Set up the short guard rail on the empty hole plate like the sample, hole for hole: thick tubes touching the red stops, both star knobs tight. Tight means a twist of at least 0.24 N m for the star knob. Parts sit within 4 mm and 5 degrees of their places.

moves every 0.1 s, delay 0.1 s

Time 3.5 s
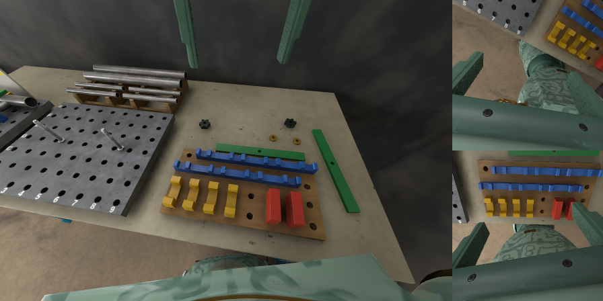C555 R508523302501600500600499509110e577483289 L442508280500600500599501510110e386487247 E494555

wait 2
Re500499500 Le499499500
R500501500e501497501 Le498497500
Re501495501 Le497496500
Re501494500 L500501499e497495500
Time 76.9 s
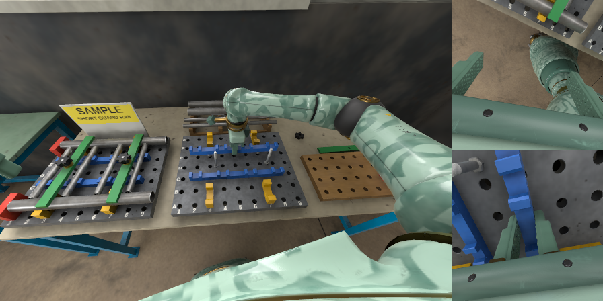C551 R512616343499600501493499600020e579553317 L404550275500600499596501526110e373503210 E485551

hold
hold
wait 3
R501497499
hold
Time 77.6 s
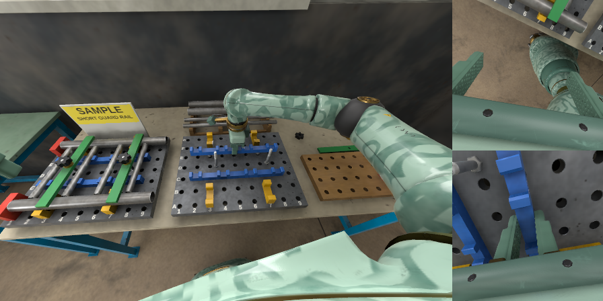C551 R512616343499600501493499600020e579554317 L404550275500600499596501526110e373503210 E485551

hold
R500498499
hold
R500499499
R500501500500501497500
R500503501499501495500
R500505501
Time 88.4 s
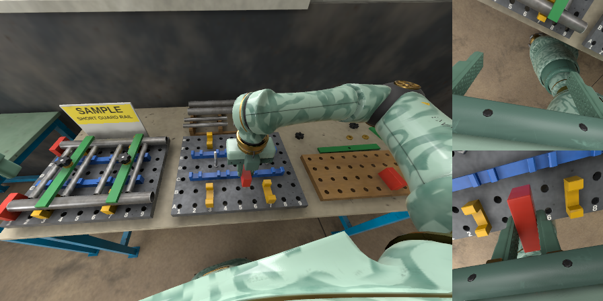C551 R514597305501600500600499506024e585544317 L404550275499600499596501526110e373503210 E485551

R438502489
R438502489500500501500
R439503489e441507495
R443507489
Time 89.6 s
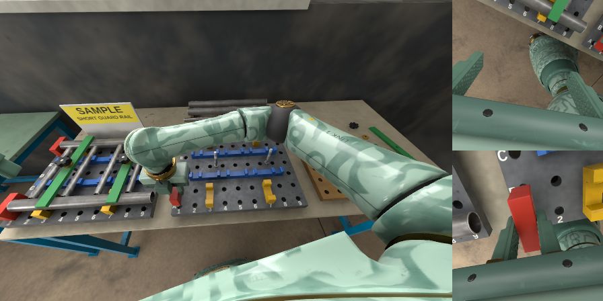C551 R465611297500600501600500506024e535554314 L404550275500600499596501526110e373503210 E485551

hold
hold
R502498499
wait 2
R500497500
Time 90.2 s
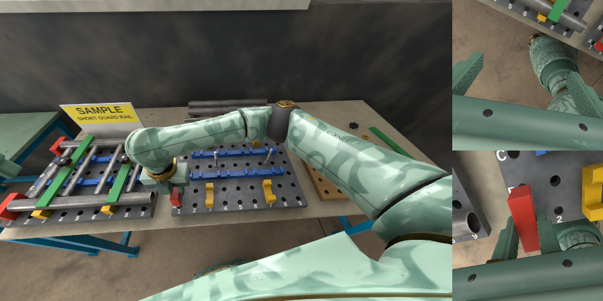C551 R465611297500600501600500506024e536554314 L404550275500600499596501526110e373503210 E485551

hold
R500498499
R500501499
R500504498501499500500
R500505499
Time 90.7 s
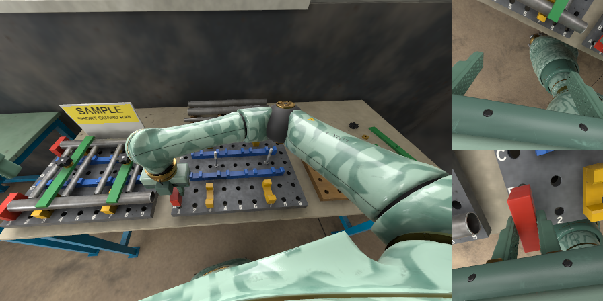C551 R465612297500600501600500506024e535555314 L404550275500600499596501526110e373503210 E485551

R500506499501500500500
R500507499e499509497
R500507500
R500507500
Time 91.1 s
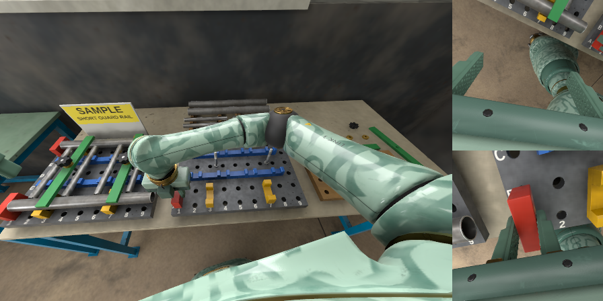C551 R465616296500600502600500507024e535558313 L404550275500600499596501526110e373503210 E485551

R500506500
hold
R500499499
hold
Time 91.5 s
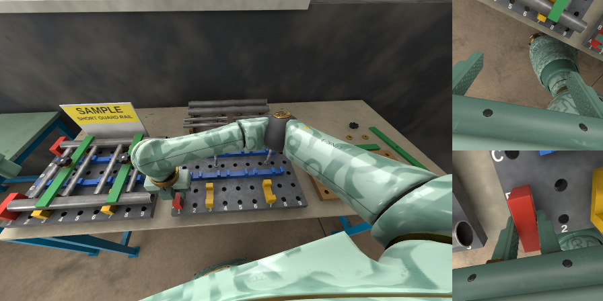C551 R465618296500600502600500507024e535560312 L404550275500600499596501526110e373503210 E485551

hold
R500500499500500500512
hold
hold
R501500500
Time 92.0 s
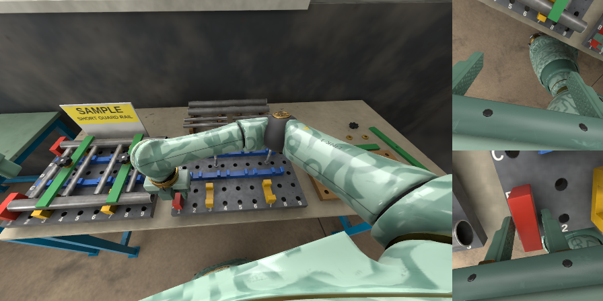C551 R465618296500600502600500507036e535560312 L404550275500600499596501526110e373503210 E485551

hold
hold
hold
R500486500
R503472500500500500504
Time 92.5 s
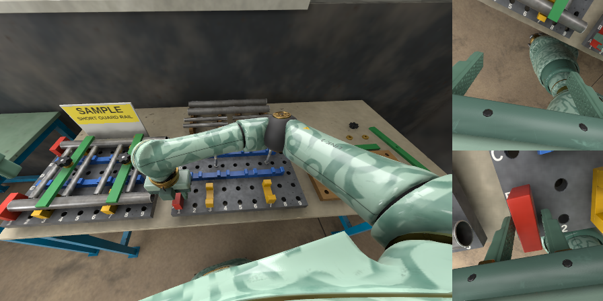C551 R465619296500600502600500507036e535560312 L404550275500600499596501526110e373503210 E485551

R518467503
R535472505
R550483508e547489514
R559494509e558498510
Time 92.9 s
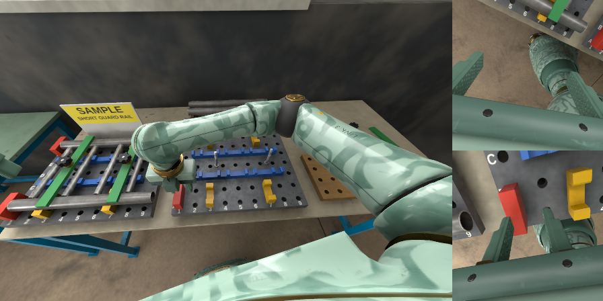C551 R473606298500600502600500507040e542551317 L404550275500600499596500526110e373503210 E485551

R563500509e562500505
R563501508e564500499
R563501508e565500493
R563501508500500499500e566499486
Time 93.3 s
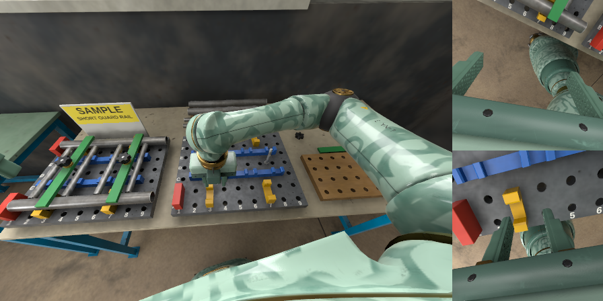C551 R499605301499600501600501507040e569551319 L404550275500600499596500526110e373503210 E485551

R564502507e567499479
R564501507e567497472
R564501507e565495465
R563501507
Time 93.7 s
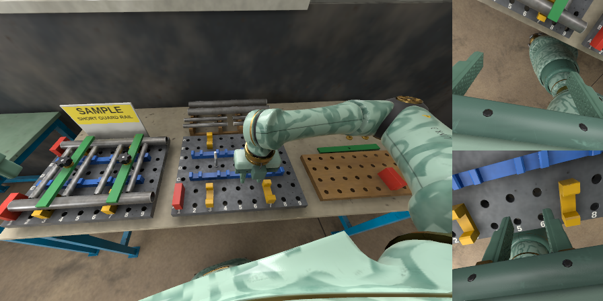C551 R526605304499600501600501507040e598550310 L404550275500600499596500526110e373504210 E485551

R564502507
R565501507
R565500506
R563500506
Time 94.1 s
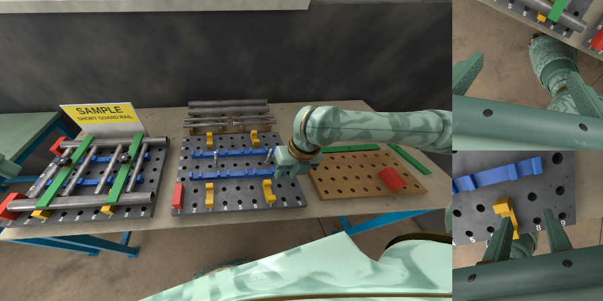C551 R553605307499600501600501507040e624545289 L404550275500600499596500526110e373503210 E485551

R562501506
R563501506
R563500505
R563500505500500499500
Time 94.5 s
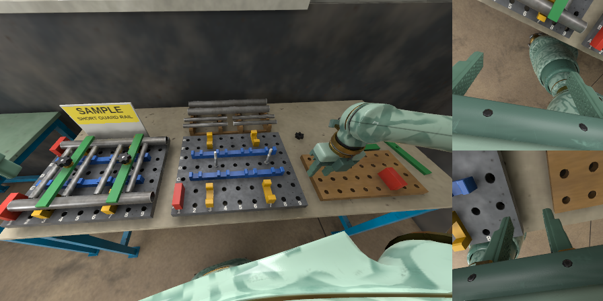C551 R580606310499600501600501506040e636535266 L404550275500600499596500526110e373503210 E485551

R562500505e505488467
R562500505e503493472
R562499505e502495477
R563500504e501497483
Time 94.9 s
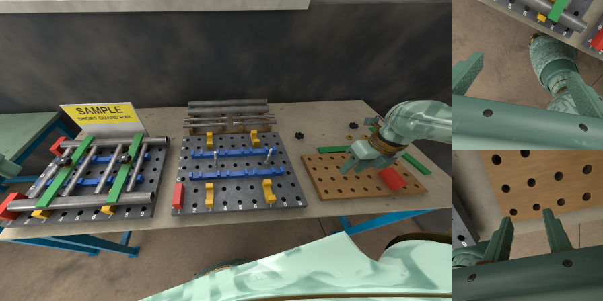C551 R608606312499600501600501506040e639529250 L404550275500600499596500526110e373503210 E485551

R562500504
R561500504
R560501503
R557503503
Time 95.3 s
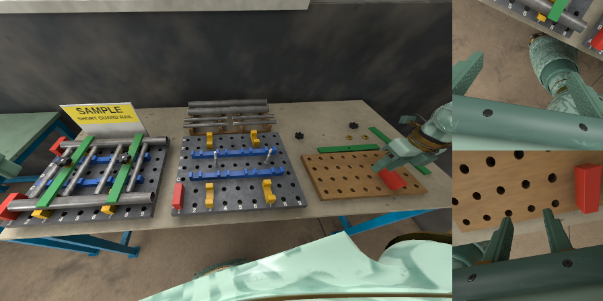C551 R635606314499600501600501506040e639528245 L404550275500600499596500526110e373503210 E485551

R547508503e500507509
R535513502e500509510
R519516501e500507509
R506515501e500505507
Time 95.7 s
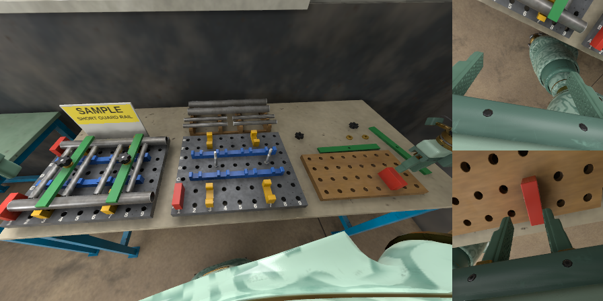C551 R656609314499600500600501506040e639531248 L404550275500600499596500526110e373503210 E485551

R500510501500499499500
hold
R499500500
hold
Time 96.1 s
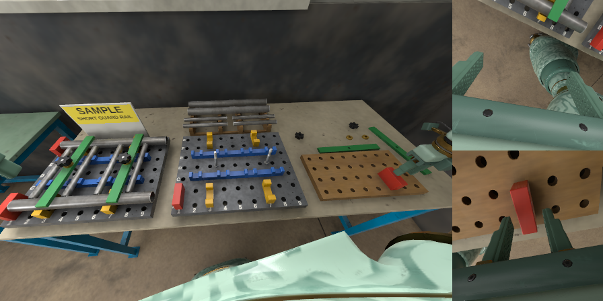C551 R658614315499600500600501507040e639532250 L404550275500600499596501526110e373503210 E485551

hold
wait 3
R499500500
hold
hold
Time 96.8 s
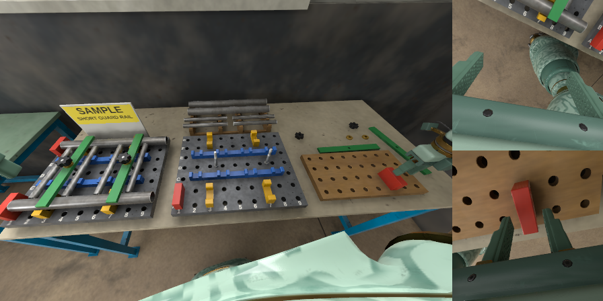C551 R658614315500600500600500507040e639532250 L404550275500600499596501526110e373503210 E485551

hold
R499507499499501500500
R497515499
R498518499
R499517500
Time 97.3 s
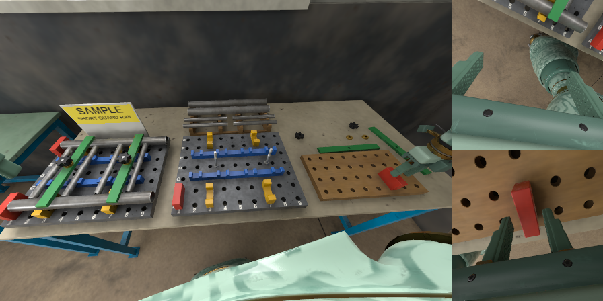C551 R657617315500600499600500506040e639533251 L404550275500600499596501526110e373503210 E485551

R500515499
R500511500
R500506500
hold
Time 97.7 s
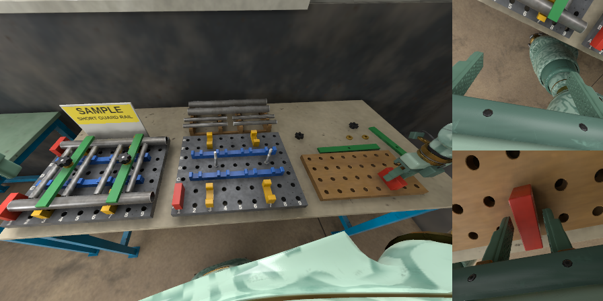C551 R657624314500600499600500506040e639534254 L404550275500600499596501526110e373503210 E485551

hold
R500499499500500499460
R500500500
hold
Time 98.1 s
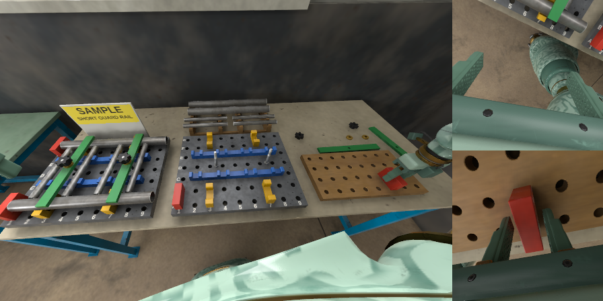C551 R657624314500600499600500506035e639534254 L404550275500600499596501526110e373503210 E485551

hold
hold
hold
R500488500
R500477500
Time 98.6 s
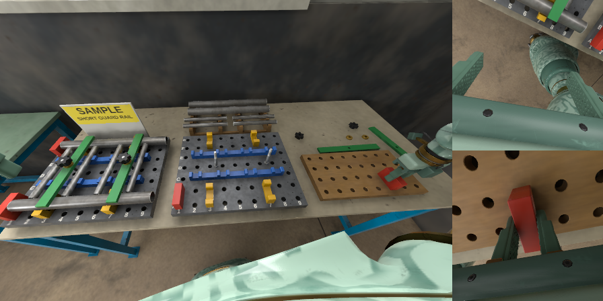C551 R657624314501600499600499506024e639534254 L404550275500600499596501526110e373503210 E485551

R499474500
R499479500
R500487500
R500492500
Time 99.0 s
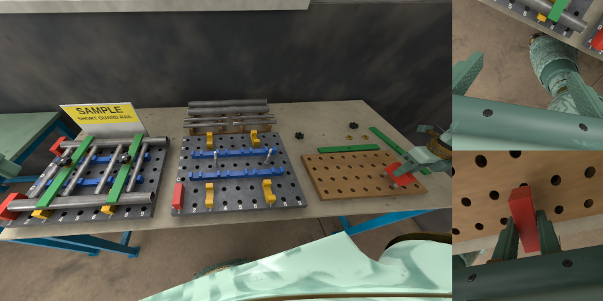C551 R657615314501600499600499506024e639532251 L404550275500600499596501526110e373503210 E485551

hold
hold
hold
hold
B501496504
